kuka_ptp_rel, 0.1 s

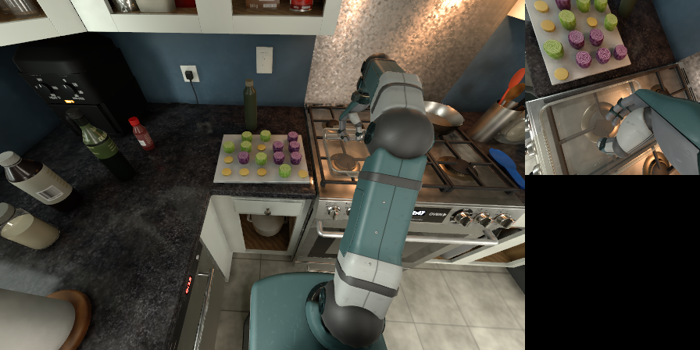R joints 16 38 61 82 -43, 594 -164 1070, -54 -27 -80, 71 36 -60, 34, tips 15 22 124, 24 71 125, 7 71 125. Torso joints 592. Base. Head 0 50. Camera 17 173 1539, 64 0 -77, 0 -100 0

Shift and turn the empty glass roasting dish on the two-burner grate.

PTP_REL {A1 -0.76, A2 -0.34, A3 0.83, A4 -0.47, A5 -3.47}
GRIP(34.3)
